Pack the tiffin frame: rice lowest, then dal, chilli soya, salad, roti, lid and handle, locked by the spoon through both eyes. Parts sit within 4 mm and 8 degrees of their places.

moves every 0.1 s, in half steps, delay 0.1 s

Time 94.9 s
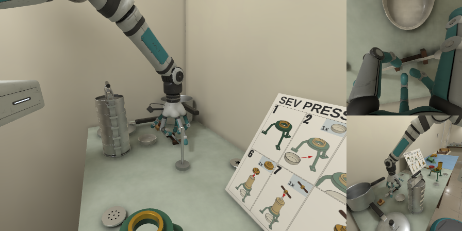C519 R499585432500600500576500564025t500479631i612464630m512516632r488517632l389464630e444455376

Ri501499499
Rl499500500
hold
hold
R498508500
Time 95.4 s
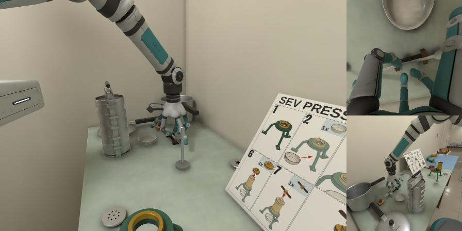C519 R499585432500600500576500565026t500479632i613463629m512517632r487517633l387463629e444455376

R498520500
R498530500
R498530500
R500522494
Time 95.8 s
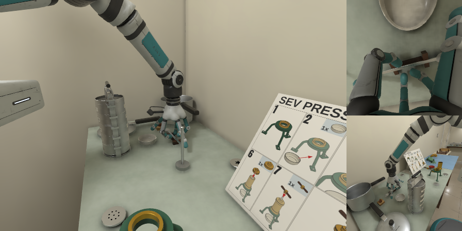C519 R499590432500600500576500564025t500479632i613463629m512517631r487517633l387463629e445459378

R501514484m501501503
R503510478
R503510476m501503505
R503510476m501504506
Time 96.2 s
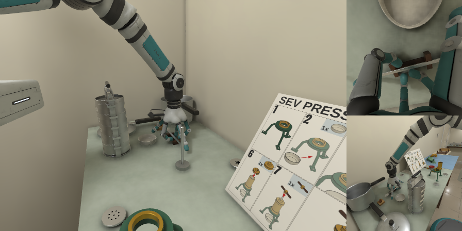C519 R500591431500600501576499564024t500479633i613463629m511514628r487517633l387463629e446459377

R503508476m502505507
R507500482m501502503
R505494484m501500500
R505496484m500499499
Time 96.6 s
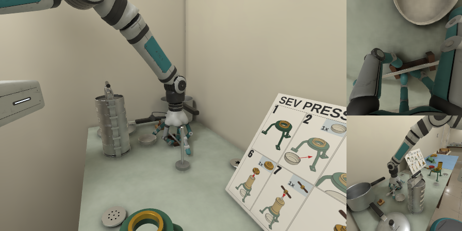C519 R502592427500600500576500564026t500479632i613463629m513518634r488517633l387463629e447459375

R505496486
R502498490
hold
hold
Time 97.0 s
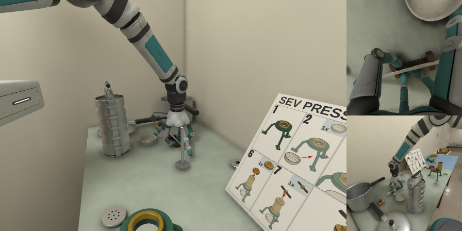C519 R503592424500600500576500564026t500479633i613463629m513517633r487517633l387463629e448459374

hold
hold
R498484500t500498500m501501500r499502500
R498470500t500495500m503504500r497504500
R496456502500502500500t500492500m505507500r495507500
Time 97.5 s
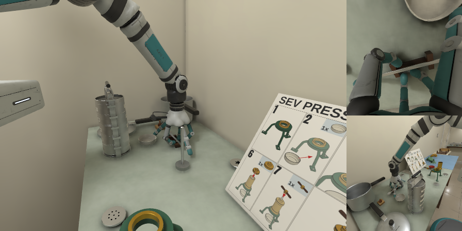C519 R503589425500600500576500564030t500477633i613463629m514518633r486518633l387463629e447457374

R494452506500504500500t500491500m505508500r495508500
R491464514500512500500
R491480520500520500500
R489492525500528500500
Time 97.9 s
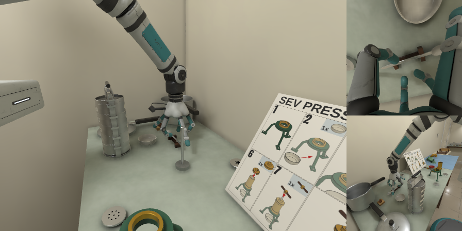C519 R501582428500600500582500558047t500468633i613463629m518526633r482526633l387463629e445453374

R487494529500534500500
R484496533500538500500
R484496533500538500500
R484498533500538500500
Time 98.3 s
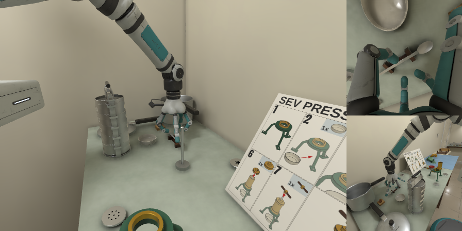C519 R499582435500600500594500533048t500468633i613463629m519526633r481526633l387463629e443455377

R484496533502536500500
R484496531502536500500
R484496531500536500500
R486498531500534500500
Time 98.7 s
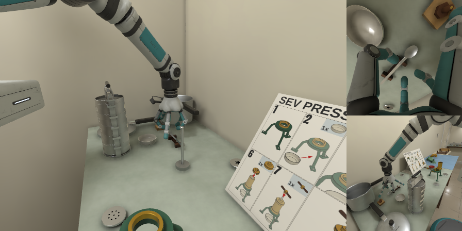C519 R496582443500600500600500506048t500468633i613463629m519526633r481526633l387463629e441458381

R489498525500530500500
R489498519500524500500
R491500514502516498500
R494508506500508498500
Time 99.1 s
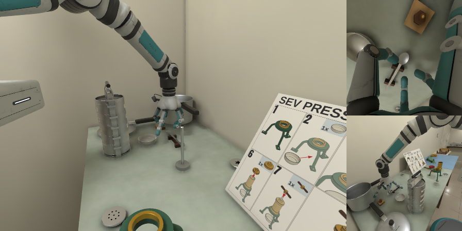C519 R494582448500600500599500488048t500468633i613463629m519526633r481526633l387463629e440461383

R498512500500504500500
R500508498
R500500498
hold
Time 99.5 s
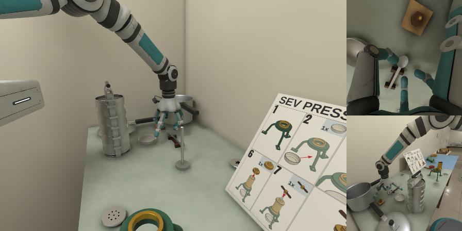C519 R494584448500600500599500486048t500468633i613463629m519526633r481526633l387463629e440462383

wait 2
R498498498
R498500498t500501500m499499500r501499500
R496514500t500504500m497496500r503496500
R496526502t500504500
R496528502500498500500m497495500r503496500
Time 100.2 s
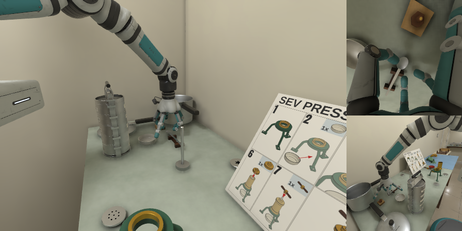C519 R493587448500600500599500486041t500471633i613463629m517523633r483523633l387463629e441465384

R496520502m497495500r503495500
R496508500t500503500m497495500r503495500
Rt500506500m497495500r503495500
Rm497495499r503495499
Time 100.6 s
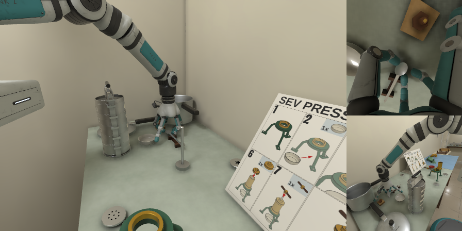C519 R493590449500600500599500487031t500475633i613463629m513518633r487518633l387463629e441467385

R498498498t500499500m496495499r500499499
Rt500498500m496496500
Rm497496500
Rm497496500
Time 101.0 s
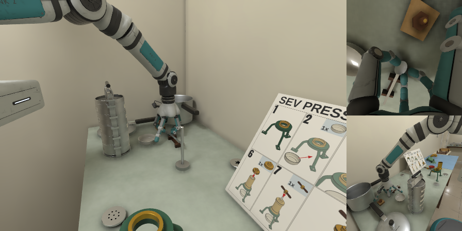C519 R493590449500600500599500487025t500475633i613463629m509513633r487517632l387463629e441467385

Rm497496500
Rm497496500
Rm497496500
Rm497495500
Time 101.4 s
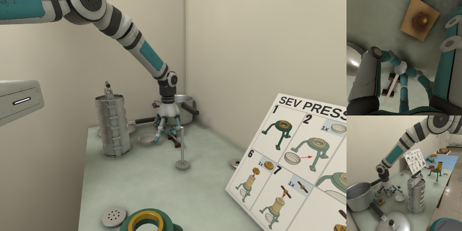C519 R493590449500600500599500487022t500475633i613463629m506508633r487517632l387463629e441467385

Rt500502500m499498500
Rt500504498i499501501m499499497r502499499
Rt500506497i495502505m498497496r503497498l503501503
Rt500506497i494502505m498496496l507502506
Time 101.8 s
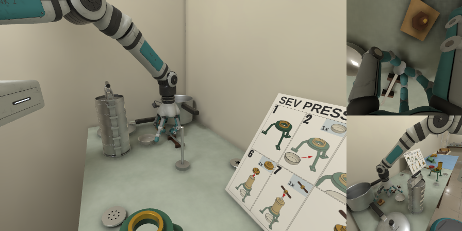C519 R493590449500600500599500487019t500476633i611464630m504507632r488517632l388464630e441467385

Ri494502505l507502506
R498496498t500504498i494502505m499496498r501498499l506502505
R498484498i494502505l504501503
R498468498
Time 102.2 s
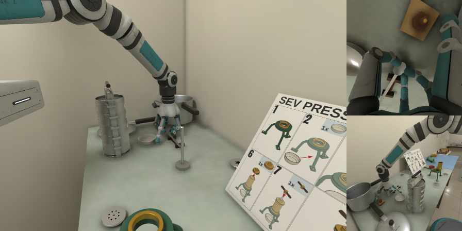C519 R493589449500600500599500487018t500477633i604466637m504508633r489516632l396466636e441467385

R500444494500492500500i499500500m500496498
R503422488500480500500i502499498l501501501
R509408472500464500500i502500499l501501501
R516408455500452500500i498501501
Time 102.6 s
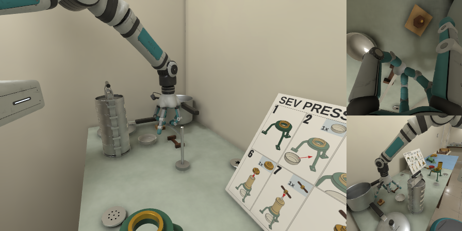C519 R494575446500600500600500502018t500477633i604466637m504508633r489516632l397467638e439455381

R521420441500446500500i498501501l500500499
R523436437498442500500
R521446435498442500500i499500501l501500500
R519450437498442500500m500496498l502500502
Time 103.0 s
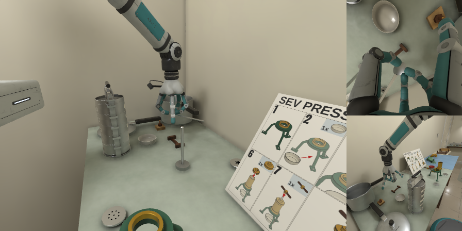C519 R499560433500600500590500543018t500477633i601467638m504507633r489516632l398467638e439442372

R515454437498442500500
R513456437498442500500
R509460438498442500500i501500499l500500499
R507462438500442500500l498499498
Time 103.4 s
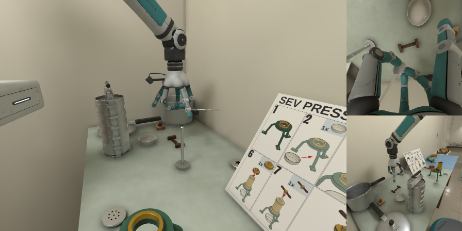C519 R502551420500600499564500577018t500477633i600467639m504507633r489516632l400467640e438432364

R505466438500442500500i501500499m501496498l499500499
R503466438498440500500i499500500l501501501
R499470438498440500500
R495472438498442500500
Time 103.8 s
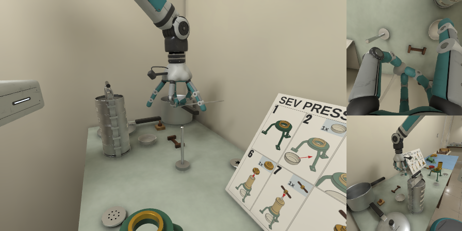C519 R503544407501600500524500597018t500477633i600467639m505507633r489516632l400468639e435425356

R491476435498442500500
R487478435498442500500
R485480435498442500500
R483480435498442500500
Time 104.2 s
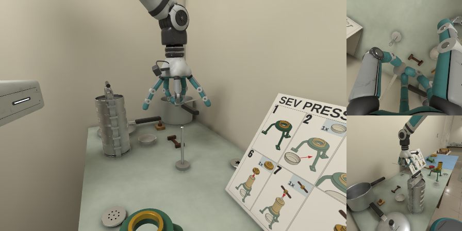C519 R501540393501600499481501598018t500477633i600467639m505507633r489516632l400468640e431418348

R477482435498442502500m499497499r501498498
R471484435498442502500
R467484434500442500500
R465484436500442500500
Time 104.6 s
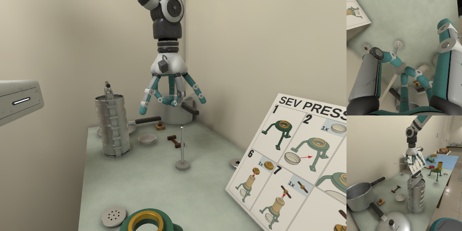C519 R495537380501600499441501581018t500477633i600467639m505507633r489516632l400468640e424411340

R459484434498442500500
R453486434498440500500
R447486433498440502500
R441486431498442502500
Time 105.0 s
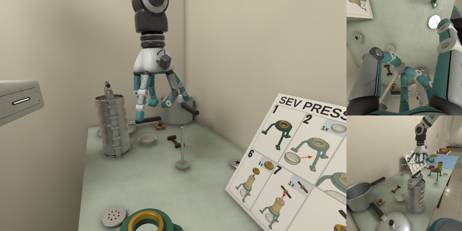C519 R486534366501600499412502547018t500477633i600467639m505507633r489516632l400468640e415406332

R433488429498444502500
R429490430498448500500
R430496447500460500500
R435502469500474502500
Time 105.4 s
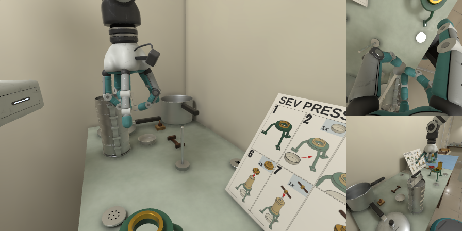C519 R471532352502600499401502512018t500477633i600467639m505507633r489516632l400468640e400401324

R450512498498486502500
R465518518
R479516523
R489510517
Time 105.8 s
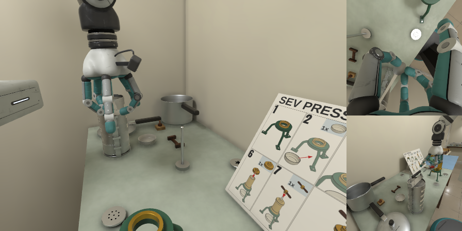C519 R463536355502600497400502506018t500477633i600467639m505507633r489516632l400468640e398401324

hold
R498500500
Rm499498499r502498498
hold
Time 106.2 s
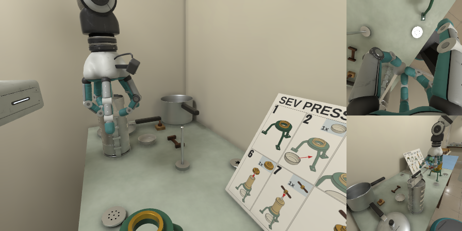C519 R462536356501600498400501506018t500477633i600467639m505507633r489516632l400468640e398401325

Ri501500499l498499498
Rm499498499
hold
hold
hold
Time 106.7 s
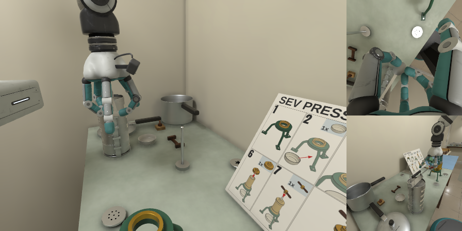C519 R462536356501600498400501506018t500477633i600467638m505507633r489516632l399467638e398401325

Rl501500500
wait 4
R496498504498500500500
R494498508496498502500
R494500510496496502500
R496500508496498502500
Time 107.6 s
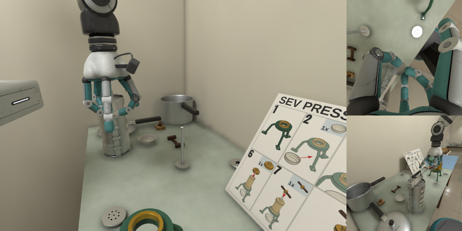C519 R462536357501600495400501505018t500477633i600467638m505507633r489516632l400467638e399401326

R496498506
R494498508
R494498510
R493500512
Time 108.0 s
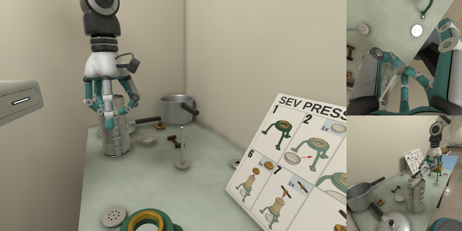C519 R461536359500600494400500504018t500477633i600467638m505507633r489516632l400467638e400401326

R491500516
R491498516
R491498514
R494498510
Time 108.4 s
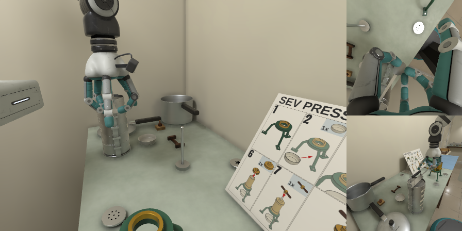C519 R459536363500600494400500504018t500477633i600467638m505507633r489516632l400467638e400401327

R496498506
hold
hold
hold
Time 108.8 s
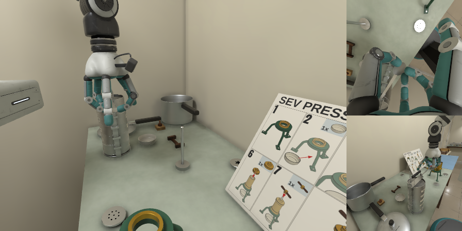C519 R459536364500600494400500504018t500477633i600467638m505507633r489516632l400467638e400401328

hold
R494498508
R489498517500498500500
R482498533
R480500543
R478500551
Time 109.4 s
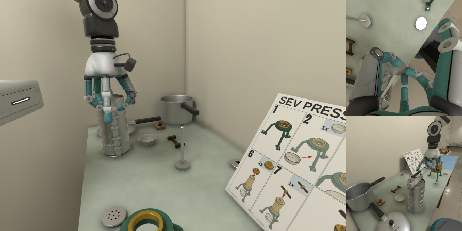C519 R456536370500600494400500504018t500477633i600467638m505507633r489516632l400467638e400402330

R476498551
R478498549
R480498543
R482498533
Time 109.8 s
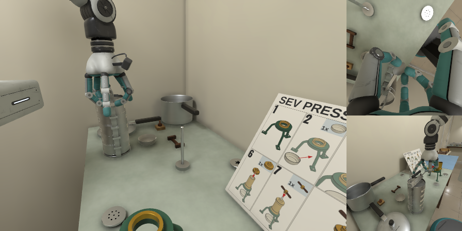C519 R452537381500600493400500503018t500477633i600467638m505507633r489516632l400467638e401402334

R487498525
R491498518
R491498514
R491498514
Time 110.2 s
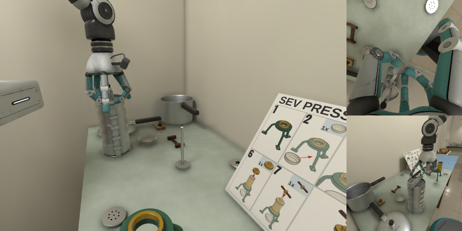C519 R449536387500600494400500503018t500477633i600467638m505507633r489516632l400467638e401403336

R491498516
R493500516
R493500512
R496500506
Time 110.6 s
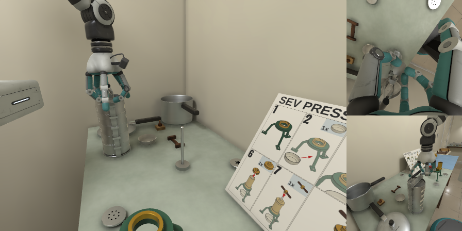C519 R448537390500600494400500504018t500477633i600467638m505507633r489516632l400467638e402403337

R498500500
hold
hold
hold
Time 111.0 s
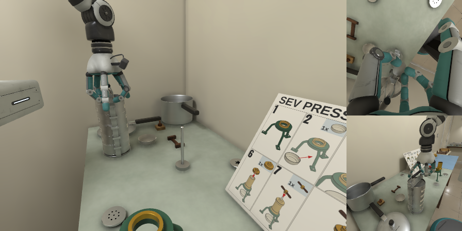C519 R448537391500600494400500504018t500477633i600467638m505507633r489516632l400467638e402403338

Rt500502499m500499499r501499499
Rt500499500m500499500r499500500
Rm500501500
Rt500499500m501501500r499501500
Rt500499500m501502500r499502500
Rt500498500m501502500
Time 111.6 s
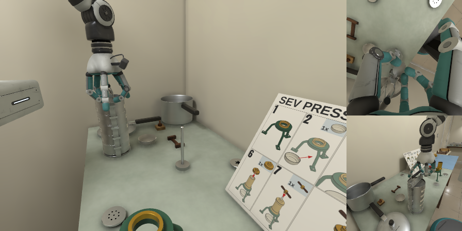C519 R448537391500600494400500504020t500476633i600467638m505508633r488517632l400467638e402403338

Rt500495500i505499497m505506500r497504500l495499497
Rt500493500i508497494m508511500r495507501l492497495
Rt500493501i509497493m510513500r494507501l491497494
Rt500497500m508511500r496504500l494498495
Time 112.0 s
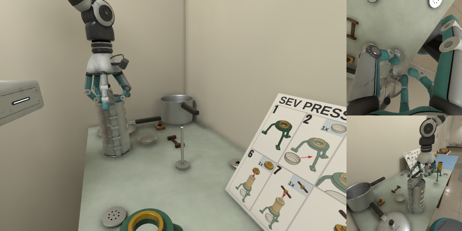C519 R448537391500600494400500504038t500469633i607465633m512517633r484523633l392465633e402403338

Ri504499497r499501500l496499496
Rt500502499
R498494498t500503500i502499498m501501500
R498484498t500502500
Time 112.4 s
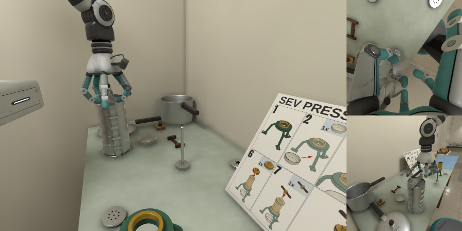C519 R448537391500600494400500504044t500470633i611464630m517524633r483524633l388464630e401403337

R500464496
R500444494l499500500
R505430480i501500500
R514428463
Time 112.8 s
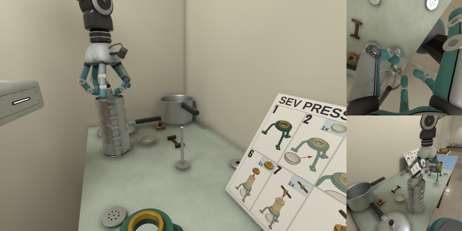C519 R448526389500600494400500504043t500470633i613463629m517524633r483524633l387463629e396401331

R523436445
R527450433
R527464433
R523474443
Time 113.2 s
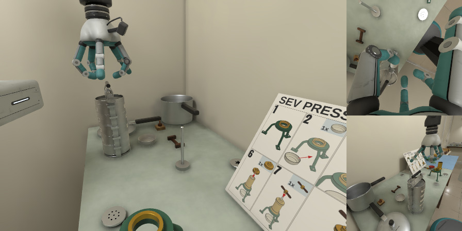C519 R453515377500600495400500504043t500470633i613463629m517524633r483524633l387464629e389400321

R516482459
R511488475
R507492484
hold
